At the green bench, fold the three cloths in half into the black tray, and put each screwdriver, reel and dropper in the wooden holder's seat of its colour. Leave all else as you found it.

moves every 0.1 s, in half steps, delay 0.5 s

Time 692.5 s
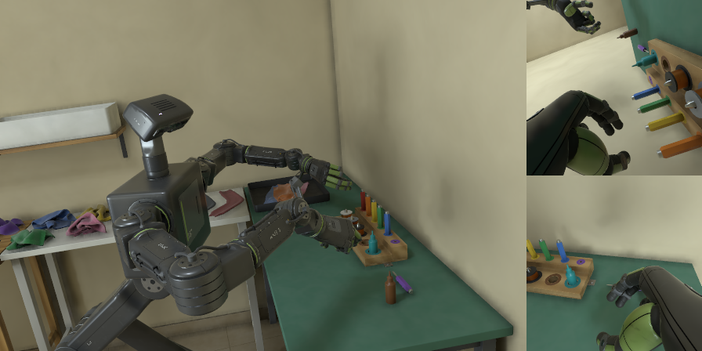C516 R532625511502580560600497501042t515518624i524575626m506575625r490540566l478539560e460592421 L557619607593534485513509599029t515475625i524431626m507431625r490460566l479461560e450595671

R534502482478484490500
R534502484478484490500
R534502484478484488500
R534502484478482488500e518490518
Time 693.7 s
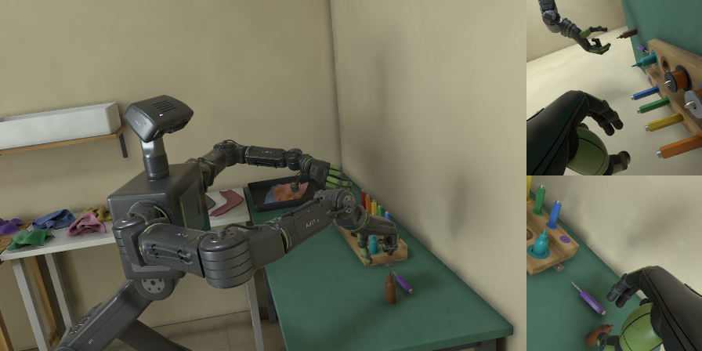C516 R556630500509599514589485544042t515518624i524575626m506575625r490540566l478539560e472588432 L557619607593534485513509599029t515475625i524431626m507431625r490460566l479461560e450596671

R498500498500498498500
hold
R498498498
hold
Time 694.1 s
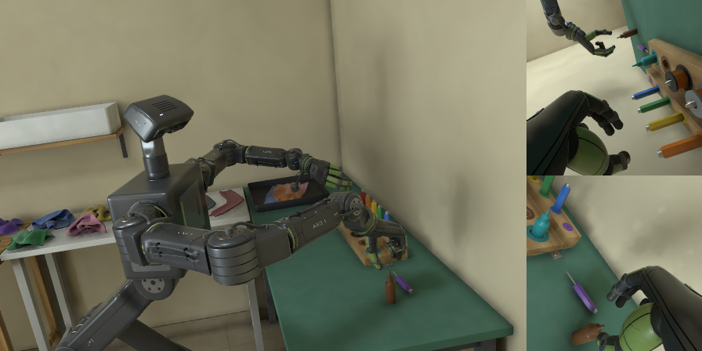C516 R560634498514599504584487553042t515518624i524575626m506575625r490540566l478539560e475588435 L557618607593534485513509599029t515475625i524431626m507431625r490460566l479461560e450596671

R498500498
R498504498
R498508496
R498508496
R496508496
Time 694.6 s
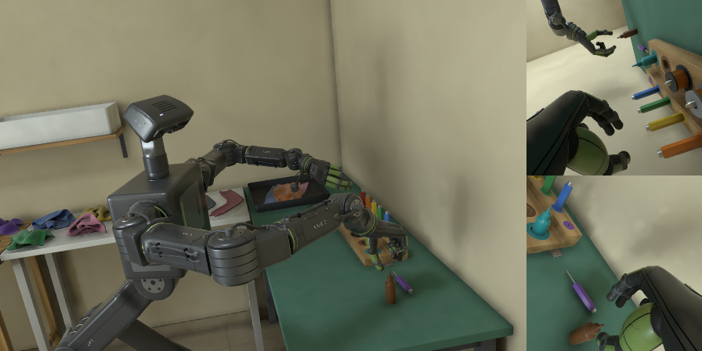C516 R560634497515599503583486554042t515518624i524575626m506575625r490540566l478539560e475589435 L557618607593534485513509599029t515475625i524431626m507431625r490460566l479461560e450596671

R496508496
R498510498
R498510498
R498510498
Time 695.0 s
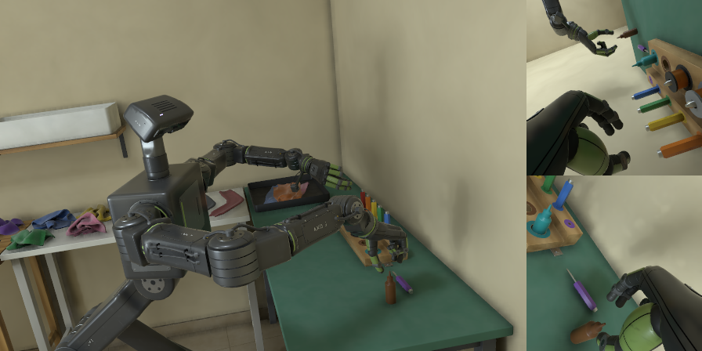C516 R560635497515599503583486554042t515518624i524575626m506575625r490540566l478539560e475589435 L557618607593534485513509599029t515475625i524431626m507431625r490460566l479461560e450596671

R498508496
R498508496
R498508498
R498510498
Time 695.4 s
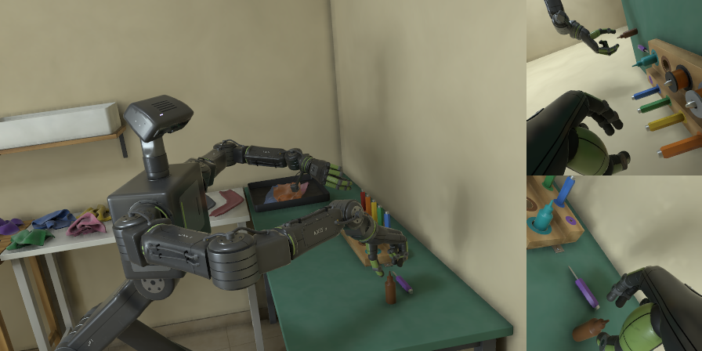C516 R560638497515599503583486554042t515518624i524575626m506575625r490540566l478539560e475590435 L557618607593534485513509599029t515475625i524431626m507431625r490460566l479461560e450596671

R498510500
R498510498
R496508498
R498508498
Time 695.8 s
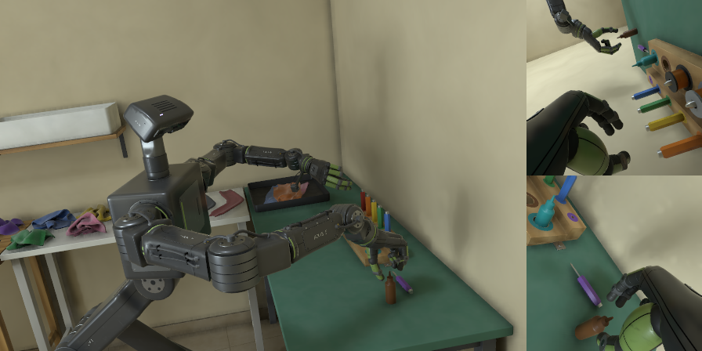C516 R560640496515599503583486554042t515518624i524575626m506575625r490540566l478539560e475592434 L557618607593534485513509599029t515475625i524431626m507431625r490460566l479461560e450596671

R498508500
R498510500
R498510498
R498508498
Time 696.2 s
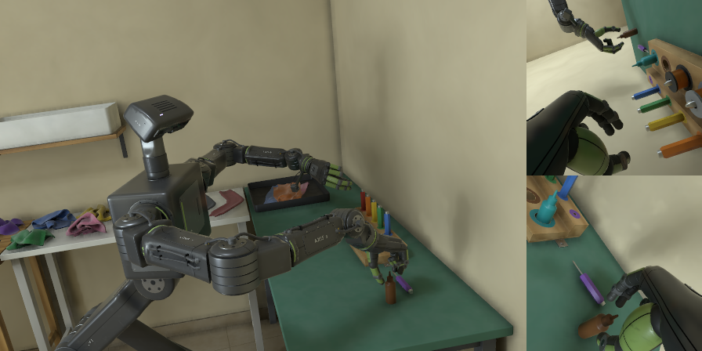C516 R560643496515599503583486554042t515518624i524575626m506575625r490540566l478539560e475593434 L557618607593534485513509599029t515475625i524431626m507431625r490460566l479461560e450596671

R498508498
R498510498e502496502
R498510498e504498504
R498506500
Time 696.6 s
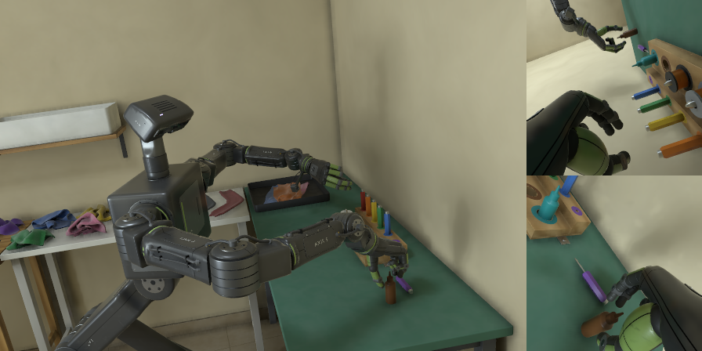C516 R560645497515599503583486554042t515518624i524575626m506575625r490540566l478539560e475594434 L557618607593534485513509599029t515475625i524431626m507431625r490460566l479461560e450596671

R498506500
R498502498
hold
R498498498
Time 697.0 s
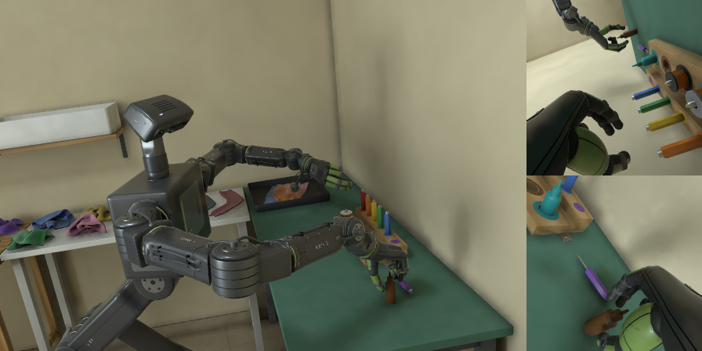C516 R560648496515599503583486554042t515518624i524575626m506575625r490540566l478539560e475595435 L557618607593534485513509599029t515475625i524431626m507431625r490460566l479461560e450596671

hold
Rt500501500i500498500m500499500
R498500498t500505500i500494500m500495500
R498502498i500494500
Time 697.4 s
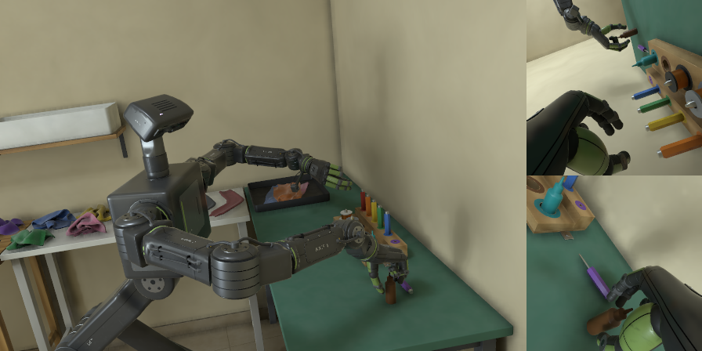C516 R560649496515599503583486554042t515518624i524575626m506575625r490540566l478539560e475595435 L557618607593534485513509599029t515475625i524431626m507431625r490460566l479461560e450595671

R498502498t500504500i500494500m500495500
Rt500503500i500494500m500495500
Rt500503500i500494500m500495500
Rt500503500i500494500m500495500
Rt500504500i500494500m500495500
Rt500504500i500493500m500495500
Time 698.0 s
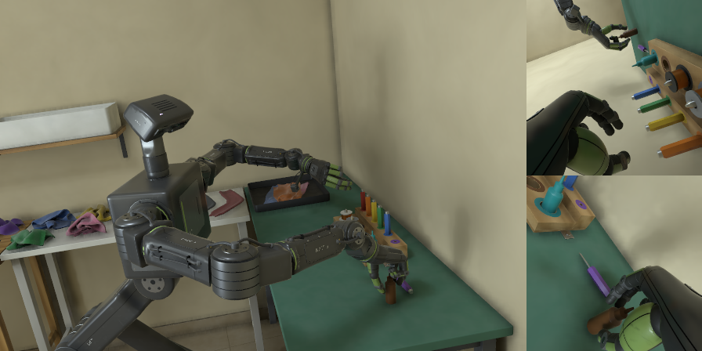C516 R560650496515599503583486554033t515522624i524570626m506571625r490540566l478539560e475596435 L557618607593534485513509599029t515475625i524431626m507431625r490460566l479461560e450595671

Rt500499500m500499500
Rt500504499i499497499m500498499
Rt501510498i499497498m500497498r500500497l501500497
Rt501509498i499498498m500498499
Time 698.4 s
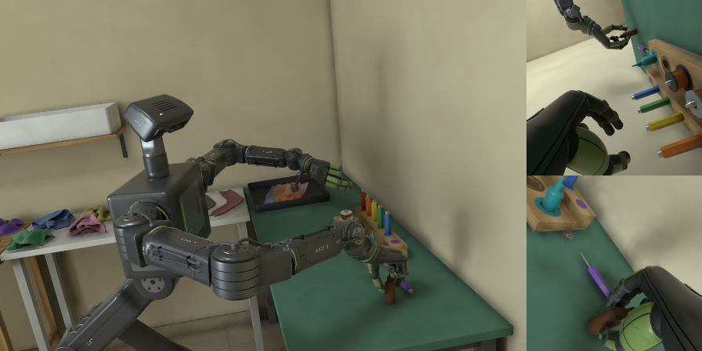C516 R560650496515599503583486554023t515526624i524562626m506564625r490540566l478539560e475596435 L557618607593534485513509599029t515475625i524431626m507431625r490460566l479461560e450595671

Rt501507499r500500497
Rr500500497l500500498
Rl500500498
Rr500500497l500500498
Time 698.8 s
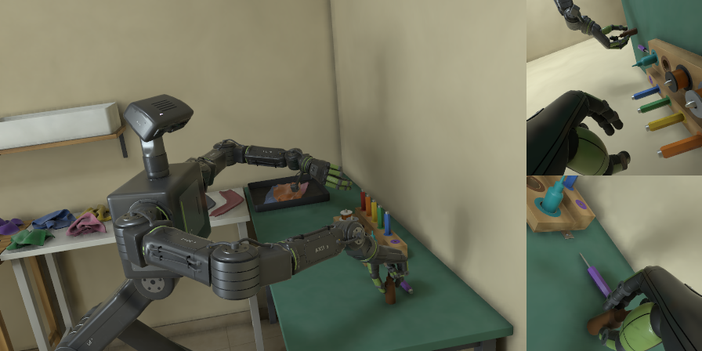C516 R560650497515599503583486554020t515525624i524559626m506562625r490540566l478539559e475596435 L557618607593534485513509599029t515475625i524431626m507431625r490460566l479461560e450595671

Rl500501498
R498494500r500501498
R498486502l500501499
R496472508t500507498m500497499r500501498l500501499
R492458518500498500500i499496499l500501499
R486450532498496500500r500501499
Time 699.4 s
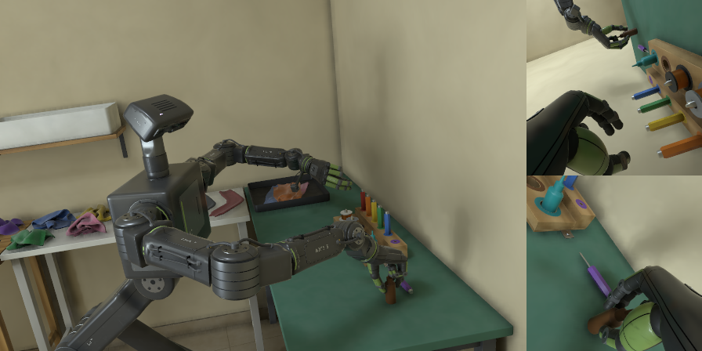C516 R560650496515599503583486554020t515527624i524560625m506563625r490540561l479539555e475596435 L557618607593534485513509599029t515475625i524431626m507431625r490460566l479461560e450595671

R482450546498496500500
R479454558500494502500
R477462566500494502500t501508499r499501499l500500499e518476526
R477472572498494500500e522478534
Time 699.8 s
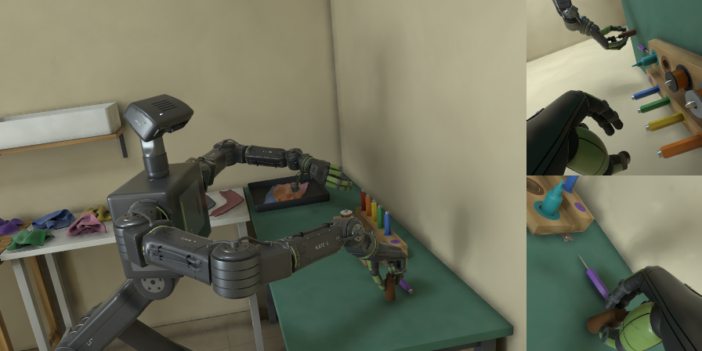C516 R560646498515599503583486554020t515527624i524560625m506563625r490541558l478541553e476593435 L557618607593534485513509599029t515475625i524431626m507431625r490460566l479461560e450595671

R481480578498492500500t501508498e524480540
R483490580500492502500r500500499e526488546
R485490580500494500500
R485494580498494500500
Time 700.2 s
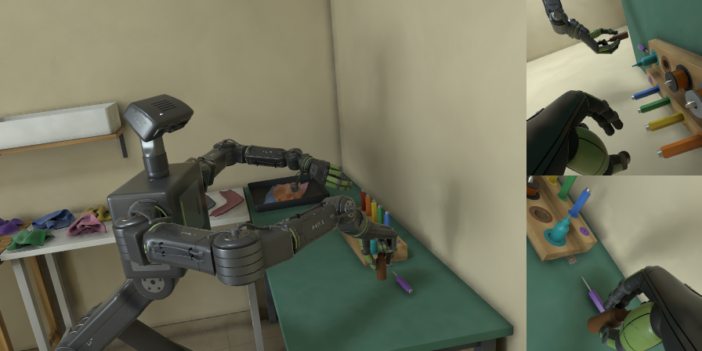C516 R557637507514599503581487557020t515527624i524560625m506563625r490542558l478541552e478590438 L557618607593534485513509599029t515475625i524431626m507431625r490460566l479461560e450595671

R485494582500494500500
R487496582500494500500
R491498580498494500500e523494566
R501498578500494500500e521496570
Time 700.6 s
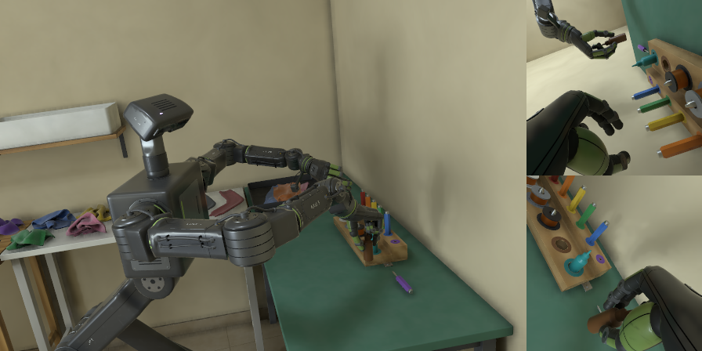C516 R552633525513599503578488561019t515527624i524560626m506563625r490543557l478541551e483585447 L557618607593534485513509599029t515475625i524431626m507431625r490460566l479461560e450595671

R511500578500494500500e519500578
R521506572500494500500
R529510564500494498500
R533518550500496498500
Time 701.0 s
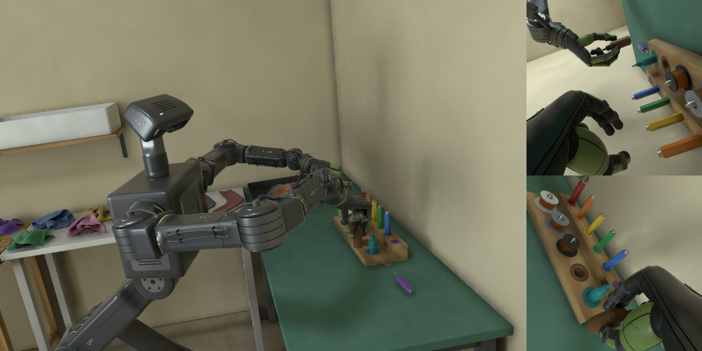C516 R550632543512599503575489565019t515527624i524560626m506563625r490543556l478541551e489585459 L557618607593534485513509599029t515475625i524431626m507431625r490460566l479461560e450595671

R532524534
R526522518
R518516506
R508508500500498500500
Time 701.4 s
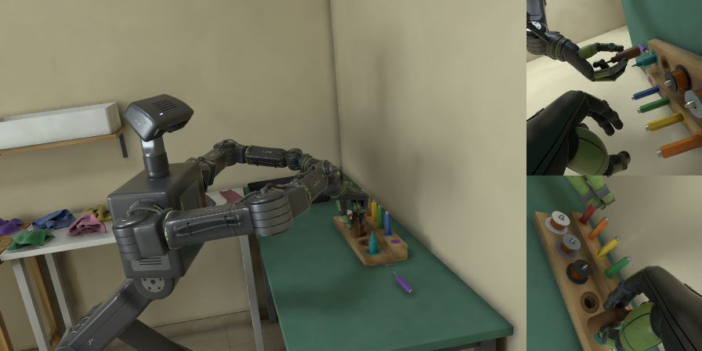C516 R552633561511599502572490569019t515527624i524560626m506563625r490543556l478541551e493585476 L557619607593534485513509599029t515475625i524431626m507431625r490460566l479461560e450595671

hold
R498498498500500498500
hold
hold
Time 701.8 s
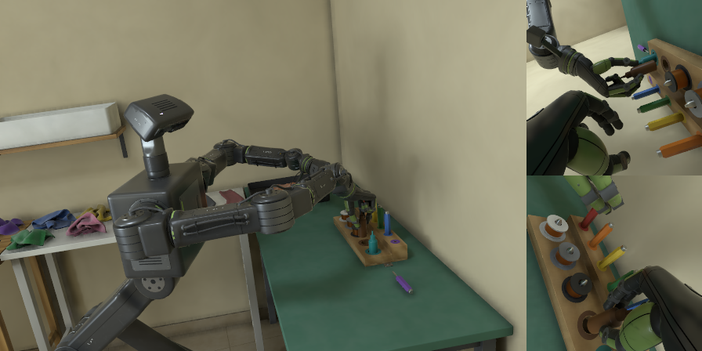C516 R559638569511599502571491570019t515527624i524560626m506563625r490543556l478541551e494590488 L557619607593534485513509599029t515475625i524431626m507431625r490460566l479461560e450595671

R498500498
R500504500
R500508500
R498508500
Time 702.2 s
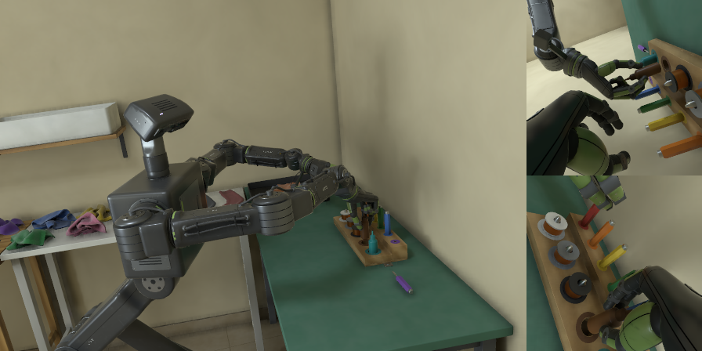C516 R561640569511599502570490570019t515527624i524560626m506563625r490543556l478541551e494591489 L557618607593534485513509599029t515475625i524431626m507431625r490460566l479461560e450595671

R498508498
R498508498
R498508498
R498508498
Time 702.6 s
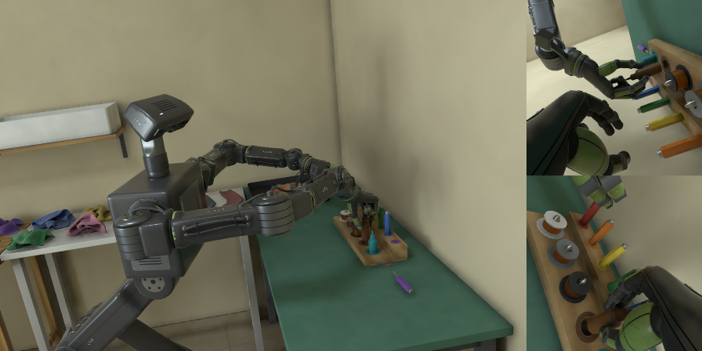C516 R561641569511599502571490570019t515527624i524560626m506563625r490543556l478541551e494592490 L557618607593534485513509599029t515475625i524431626m507431625r490460566l479461560e450595671

R498508498
R498508498
R496510498
R496510498
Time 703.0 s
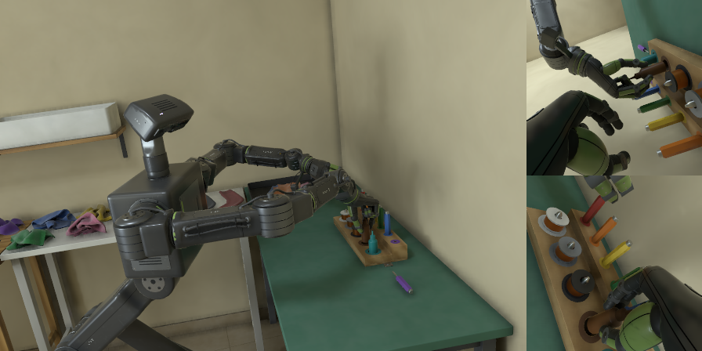C516 R561643569511599502571490570019t515527624i524560626m506563625r490543556l478541551e494593490 L557619607593534485513509599029t515475625i524431626m507431625r490460566l479461560e450595671

R498508498
R498506498
R498506498e502498508
R498506498
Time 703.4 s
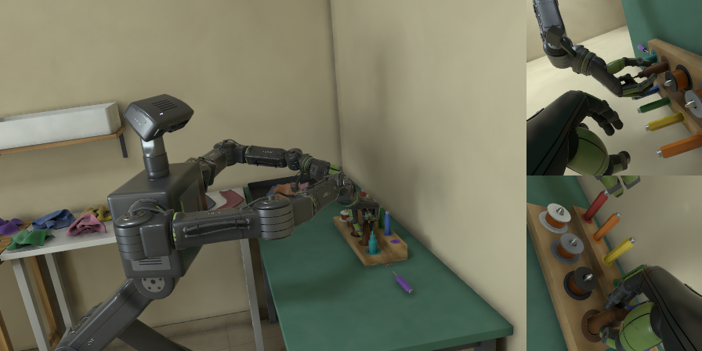C516 R561646569511599502571490570019t515527624i524560626m506563625r490543556l478541551e494595490 L557619607593534485513509599029t515475625i524431626m507431625r490460566l479461560e450595671

hold
R498500498
R498500498
hold
